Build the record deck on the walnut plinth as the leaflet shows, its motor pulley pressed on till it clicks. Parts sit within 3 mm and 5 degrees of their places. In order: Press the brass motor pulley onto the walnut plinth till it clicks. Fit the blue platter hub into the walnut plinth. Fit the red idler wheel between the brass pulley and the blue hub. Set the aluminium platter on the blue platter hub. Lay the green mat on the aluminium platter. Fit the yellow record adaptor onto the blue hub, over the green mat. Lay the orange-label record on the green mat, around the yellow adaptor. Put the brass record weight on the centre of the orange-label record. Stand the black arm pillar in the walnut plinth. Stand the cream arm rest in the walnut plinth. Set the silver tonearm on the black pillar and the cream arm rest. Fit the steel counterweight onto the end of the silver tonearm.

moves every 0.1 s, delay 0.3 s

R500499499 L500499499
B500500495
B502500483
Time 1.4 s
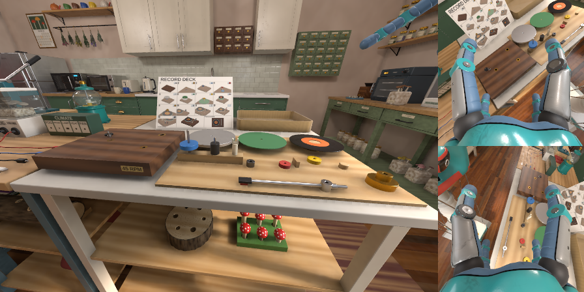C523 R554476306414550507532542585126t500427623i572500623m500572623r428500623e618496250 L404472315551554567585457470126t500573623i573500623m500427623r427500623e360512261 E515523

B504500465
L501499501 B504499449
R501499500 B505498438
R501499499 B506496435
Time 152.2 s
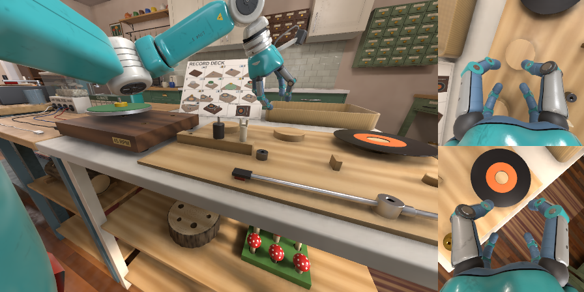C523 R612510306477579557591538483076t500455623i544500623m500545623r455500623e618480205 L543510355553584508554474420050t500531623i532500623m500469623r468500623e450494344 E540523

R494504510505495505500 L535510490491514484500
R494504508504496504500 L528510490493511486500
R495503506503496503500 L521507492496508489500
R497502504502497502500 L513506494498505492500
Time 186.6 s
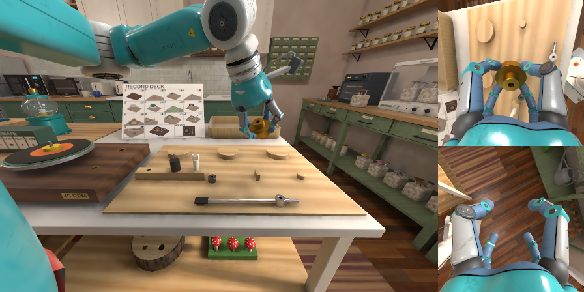C523 R630486232541587527533513407076t500455623i544500623m500544623r455500623e616459150 L523523338539586532568497427046t500529623i529500622m500469623r470500623e433484344 E540523

L501499500 B498509521
B499510523
B499510524
R499498498 B498511520
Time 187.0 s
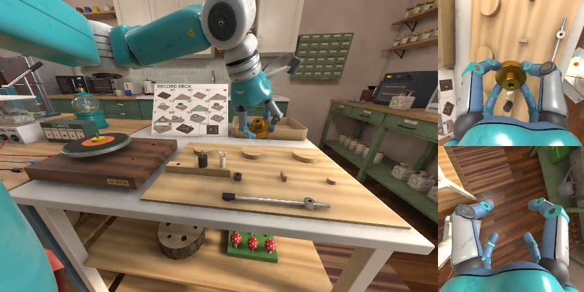C523 R630486232541587527533513407076t500455623i544500623m500544623r455500623e615459148 L523523338539586532568497427046t500529623i529500622m500469623r470500623e436484346 E540523

R499498497 L500497498
hold
hold
hold
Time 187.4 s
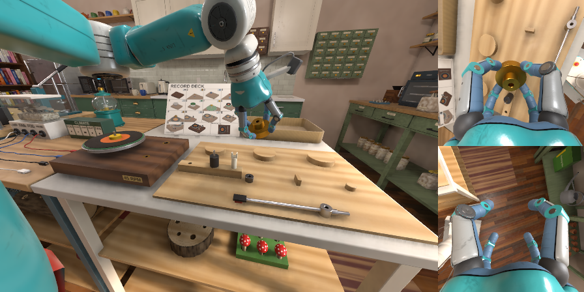C523 R630486232541588526533513406076t500455623i544500623m500544623r455500623e615459147 L523523338539586532568497427046t500529623i529500622m500469623r470500623e436484345 E540523

B500500500
Le502512498
Le503525496
L499498498e504531494
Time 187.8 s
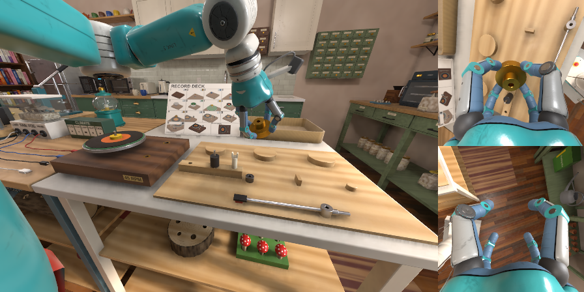C523 R630486232541587527533513407076t500455623i544500623m500544623r455500623e615459148 L523523338539586532568497427046t500529623i529500622m500469623r470500623e436484346 E540523

Le506533492
L500497500e508533490
Le508533489
Le507524491
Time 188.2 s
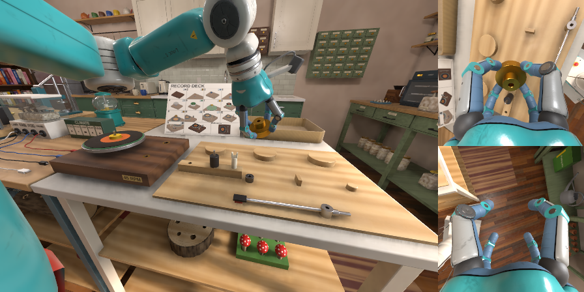C523 R630486232541587527533513407076t500455623i544500623m500544623r455500623e615459147 L523522338539587532568497427046t500529623i529500622m500469623r470500623e437493344 E540523

hold
Lt500487495m499520493
hold
Lm499520493
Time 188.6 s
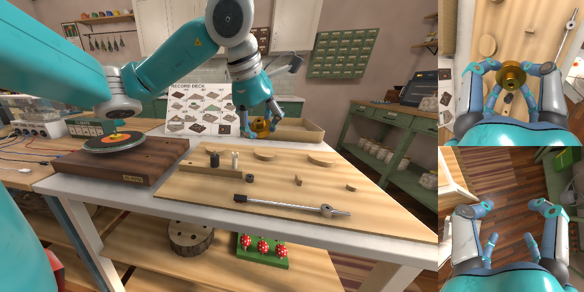C523 R630486232541587527533513407076t500455623i544500623m500544623r455500623e615459147 L523523338538587532568497427046t500529623i529500622m500469623r470500623e441506339 E540523

Lm499520493
L496498502499499499500m499520493
L490497506498497499500m499520493
L483497511497495500500m499520493
L477497516496493500500m499520493r519499493
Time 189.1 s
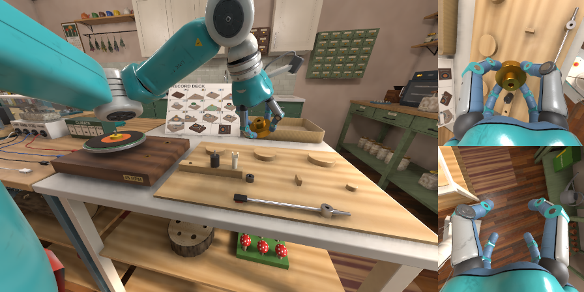C523 R630486232541587527533513407076t500455623i544500623m500544623r455500623e615459147 L523523338538587532569496427046t500529623i529500622m500469623r470500623e440506339 E540523

L470496522496490500500m499520493r519499493
L463496526496487500500m499520493r519499493
L459496527497486500500m499520493r519499493e464495495
L457496526499485500500i483499494m498520493r519499493e464495493
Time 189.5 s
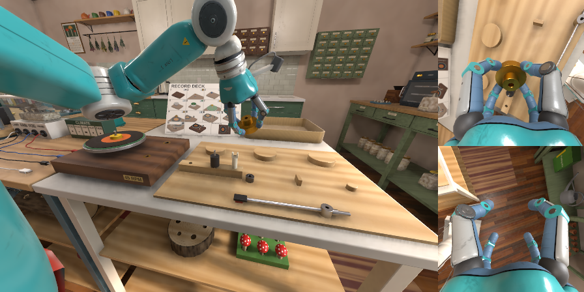C523 R630486232540587527533513407076t500455623i544500623m500544623r455500623e615459147 L513522346535588531576492436046t500529623i529500622m500469623r470500623e430505340 E540523

L455496525501485500500i483499494m498520493r519499493e463493491
L454496524503485500500i482499494m498520493r519499493e463492489
L454496522503484501500i482499494m498520493r519499493
L453496520503484501500i482499494m498520493r519499493
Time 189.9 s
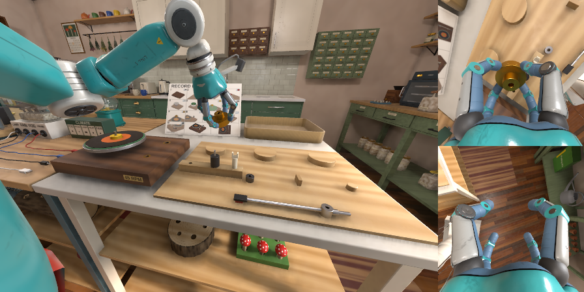C523 R630486232540587527533513407076t500455623i544500623m500544623r455500623e615459147 L494521358528589536588491454046t500529623i529500622m500469623r470500623e414502337 E540523

L451496517502485500500i482499494m498520493r519499493
L450497515500485500500i482499494m498520493r519499493
L449497512499484500500i482499494m498520493r519499493e468492479
L449496510499485499500m498520493r519499493e471496477
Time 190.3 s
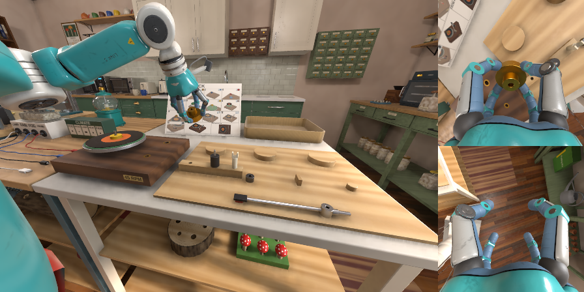C523 R630486232540587527533513407076t500455623i544500623m500544623r455500623e615459147 L476520367519587545596493473046t500529623i529500623m500469623r470500623e401498333 E540523

L449496508497485499500m498520493r519499493e474498477
L448495506495485499500i482499493m498520493r519499493
L448495503491485499500i482499493m498520493r519499493
L447496500487486498500i482499493m498520493r519499493
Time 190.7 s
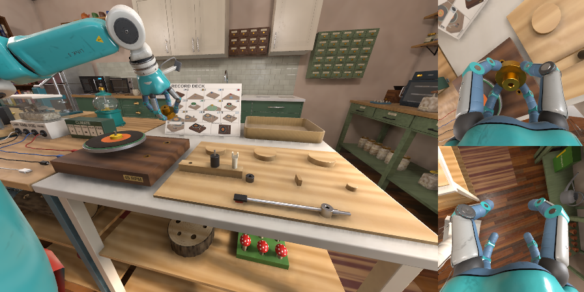C523 R630486232540588527533513407076t500455623i544500623m500544623r455500623e615459147 L454519373510588546600491495046t500529623i529500623m500469623r470500623e386494324 E540523

L448496498486486498500i482499494m498520493r519499493e483489483
L448497496485485498500i482499494m498520493r519499493e482480483
L449500494484485498500i482499493m498520493r519499493e484474485
L452507494484486499500i482499493m498520493r519499493e487475487
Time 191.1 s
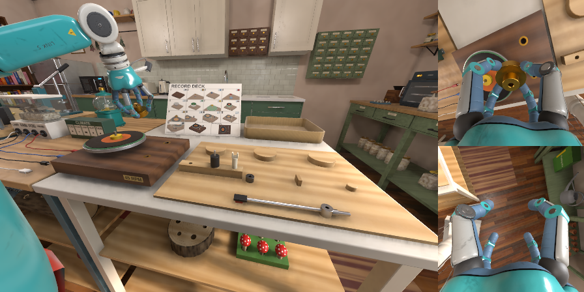C523 R630486232541588527533513407076t500455623i544500623m500544623r455500623e615459147 L428518374503595531597490522046t500529623i529500623m500469623r470500623e375492313 E540523

L464515496486487499500i482499493m498520493r519499493e493482493
L478521497488489500500i482499493m498520493r519499493e499490500
L489522498492493500500i482499493m498520493r519499493e501498502
L496517499497496500500i482499493m498520493r519499493
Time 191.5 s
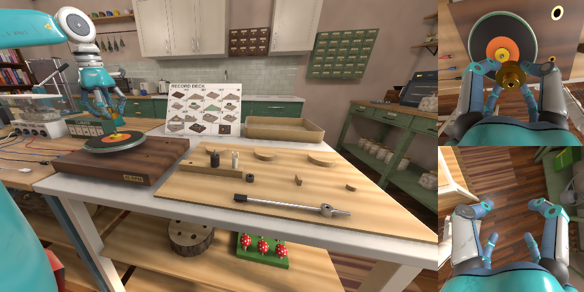C523 R630486232541587527533513407076t500455623i544500623m500544623r455500623e615459148 L410520372501599511591495542046t500529623i529500623m500469623r470500623e370485308 E540523

L499509500i482499493m498520493r519499493
L500502500500500501500i482499493m498520493r519499493
Li482499493m498520493r519499493
L501498499500500500500i482499493m498520493r519499493
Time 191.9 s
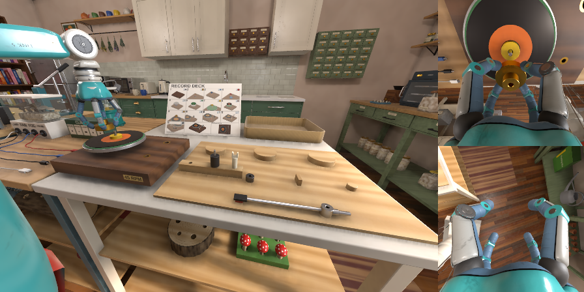C523 R630486232541587527533513407076t500455623i544500623m500544623r455500623e615459147 L405530371500600501586499551046t500529623i529500623m500469623r470500623e370483308 E540523

Li482499493m498520493r519499493
L501498504i482499493m498520493r519499493
L502499510i482499493m498520493r519499493
L503500514i482499493m498520493r519499493
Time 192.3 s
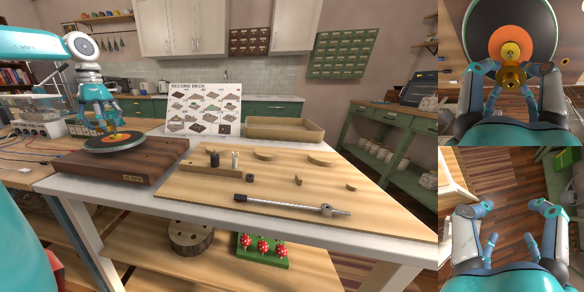C523 R630486232541587527533513407076t500455623i544500623m500544623r455500623e615459147 L405530371500600501586500551046t500529623i529500623m500469623r470500623e370483308 E540523

L503501514501500499500i482499493m498520493r519499493
L502502510i482499493m498520493r519499493
L502502506i482499493m498520493r519499493
L501501502i482499493m498520493r519499493
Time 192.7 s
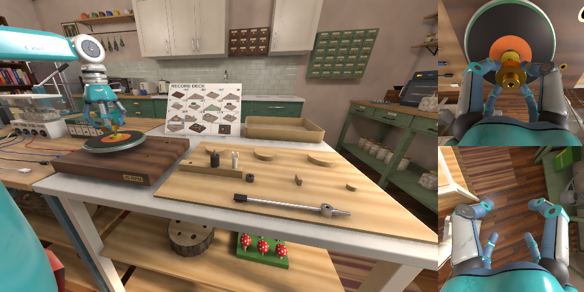C523 R630486232541587527533513407076t500455623i544500623m500544623r455500623e615459147 L406531376500600501586500551046t500529623i529500623m500469623r470500623e372482311 E540523

L500501500i482499493m498520493r519499493
L500502499i482499493m498520493r519499493
L500502499i482499493m498520493r519499493
L500504500i482499493m498520493r519499493
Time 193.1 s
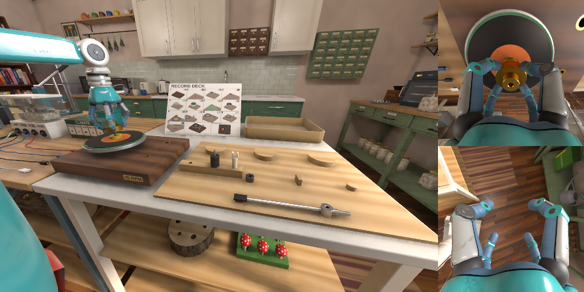C523 R630486232541587527533513407076t500455623i544500623m500544623r455500623e615459147 L407532378501600501586499551046t500529623i529500623m500469623r470500623e373482313 E540523

L500506500i482499493m497520493r519499493
L500507499i482499493m497520493r519499493
L500507499i482499493m497520493r519499493
L500507499i482499493m497520493r519499493
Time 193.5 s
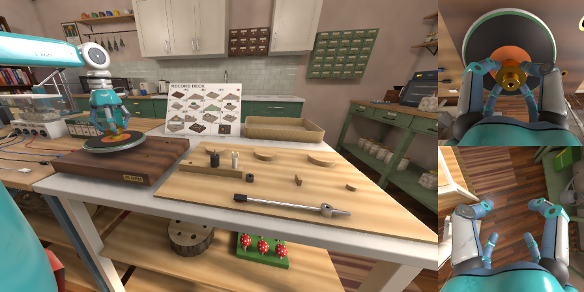C523 R630486232541587527533513407076t500455623i544500623m500544623r455500623e615459147 L407535378501600501586499551046t500529623i529500623m500469623r470500623e374482313 E540523

L500507499i482499493m497520493r519499493
L500504499i482499493m497520493r519499493
Li482499493m497520493r519499493
Li482499493m497520493r519499493
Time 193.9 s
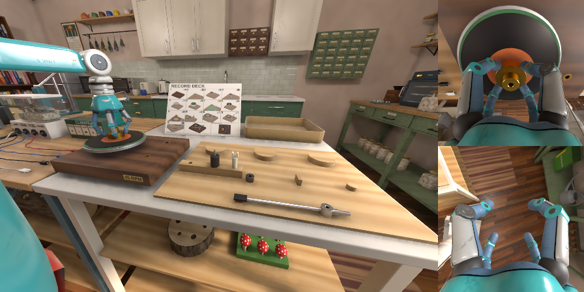C523 R630486232541587527533513407076t500455623i544500623m500544623r455500623e615459147 L407539378500600501586499551046t500529623i529500623m500469623r470500623e374484313 E540523

Li482499493m497520493r519499493
L500501500t500488495i484499494m498518494r517499494
Lt500495498i492499498m499508498r508499498
L500500499t500501500i500500501m500499500r499500500
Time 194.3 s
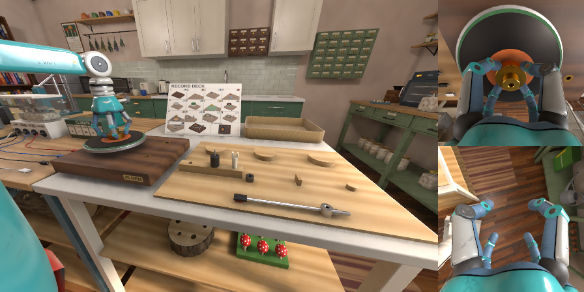C523 R630486232541587527533513407076t500455623i544500623m500544623r455500623e615459148 L407539378500600502586499551046t500529623i529500623m500469623r470500623e374485313 E540523

L500498499t500502500i502500500m500498500r498500500
L500495500t500503500i503500500m500498500r497500500
L500490500t500504500i503500500m500497500r497500500
L500483500t500507500i506500500m500494500r494500500
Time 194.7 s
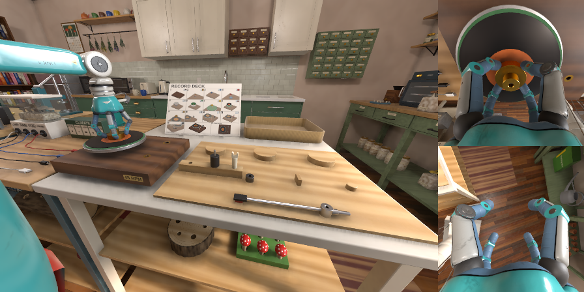C523 R630486232541587527533513407076t500455623i544500623m500544623r455500623e615459148 L407539378500600502586499551050t500531623i531500623m500467623r468500623e374484313 E540523

L502476499501502501500i506500500m500495500
L507470498503505501500
L521472497508509502500
L535478496511513503500
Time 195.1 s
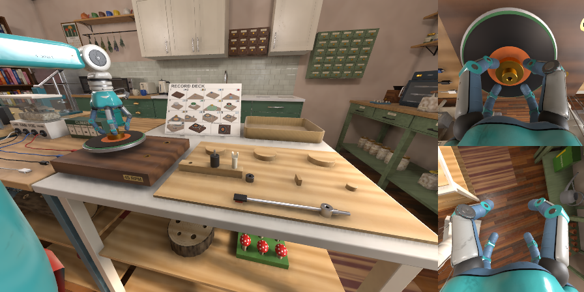C523 R630486232541587527533513407076t500455623i544500623m500544623r455500623e615459148 L408532378500600502587499550061t500537623i536500623m500463623r463500623e374481313 E540523

L545486495513515503500
L550493495514516503500
L550498494515516502500
L550500492515516501500
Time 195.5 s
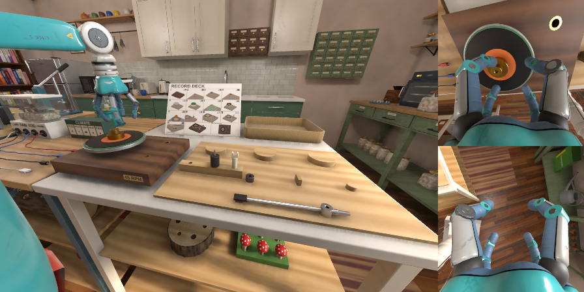C523 R630486232541587527533513407076t500455623i544500623m500544623r455500623e615459148 L422523377498598517594496533064t500538623i538500623m500462623r462500623e374477314 E540523

L550500490513516500500
L550500488512517500500e513497515
L547500486506516500500e517515519
L544501485498515500500e523525522
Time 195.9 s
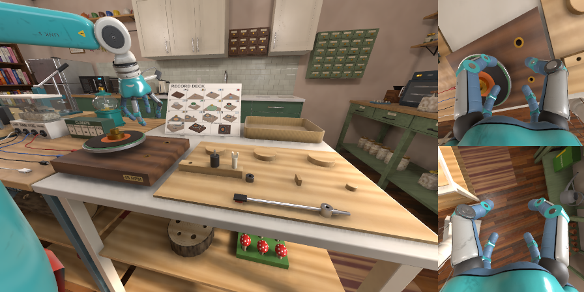C523 R630486232541587527533513407076t500455623i544500623m500544623r455500623e615459148 L444523374503592538600494507064t500538623i539500623m500462623r462500623e379472319 E540523

L543500484493515502500e529528525
L545499481489516504500
L546499479486517505500
L546500478486517506500
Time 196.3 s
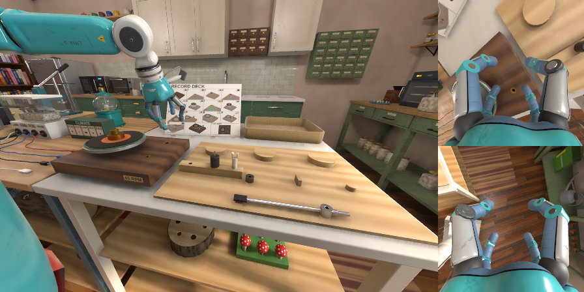C523 R630486232541587527533513407076t500455623i544500623m500544623r455500623e615459147 L461525368510592539599495487064t500538623i539500623m500461623r462500623e385478326 E540523

L544504477487516506500
L542508478488516507500e548508518
L535514481490515506500e540501513
L523520487492512505500e529505507
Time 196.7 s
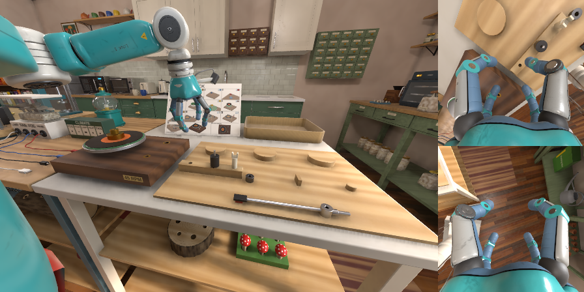C523 R630486232541587527533513407076t500455623i544500623m500544623r455500623e615459147 L481526358508598517593499464064t500538623i539500623m500461623r462500623e405489337 E540523

L512522493494509503500
L505518497497505502500
L501512499499502501500
hold
